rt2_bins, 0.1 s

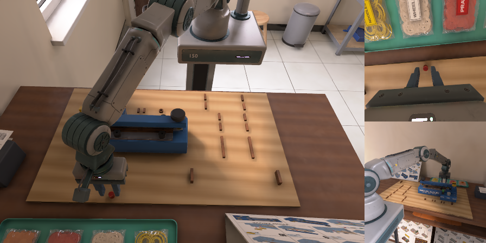R 724 -300 45, 9 0 -100, -1 -100 0, 29. Base. Camera 978 -125 646, -63 2 -77, 0 100 3

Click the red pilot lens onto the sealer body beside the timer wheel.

0 128 128 123 128 128 128 188 128 128 128
